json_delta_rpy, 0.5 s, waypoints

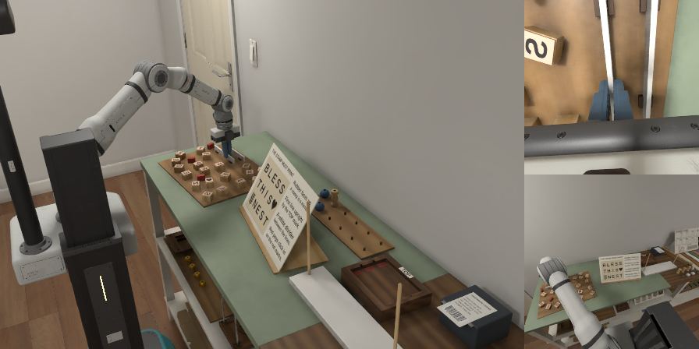R 355 -604 32, 0 -1 -100, 13 -99 0, 5. Base. Camera -1566 38 978, 82 -34 -46, -40 -91 -5

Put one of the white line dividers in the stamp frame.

{"arm": {"position": {"x": -25.4, "y": -7.9, "z": 66.1}, "grip": 0.00}, "base": {"forward": -0.2, "left": 0.0, "turn_left": 0.0}}
